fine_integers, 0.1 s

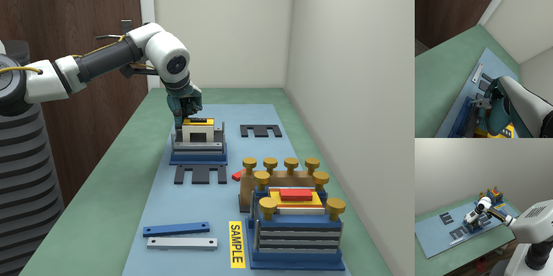R 470 -378 73, 6 -7 -100, 55 84 -3, 12, tips 17 28 106, 18 66 107, 6 43 74, -10 41 66, -22 40 59. Base. Camera 168 -1111 398, 41 81 -41, 89 -46 -1
46974,-37815,7301,8748,29312,-824,1171,1726,2811,10608,1789,6621,10742,621,4343,7387,-991,4071,6557,-2183,3997,5854,0,0,0

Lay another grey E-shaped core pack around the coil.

47010,-37795,7862,8763,29324,-834,1339,1674,2372,10703,1687,7022,10739,622,4345,7364,-995,4093,6553,-2134,3951,5931,9,-4,-4
